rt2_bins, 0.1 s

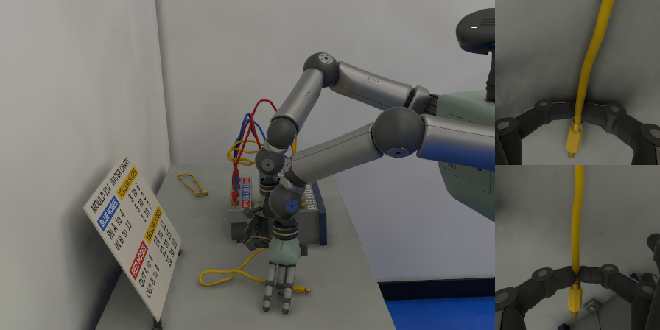R 574 -184 54, 0 -1 -100, 56 -83 1, 0, tips 0 -10 130, 23 77 145, 0 7 132, -23 77 145. L 589 -30 0, 4 0 -100, -49 -87 -2, 3, tips 0 12 128, 23 -97 134, 0 -9 130, -23 -99 133. Base. Camera 941 1211 726, -21 -93 -30, -97 23 -5

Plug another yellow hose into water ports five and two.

0 128 126 136 129 126 124 255 128 128 128 128 128 128 128 128 128 128 128 128 129 130 140 128 128 132 255 128 124 125 128 128 128 128 134 122 128 130 129 128 128 128
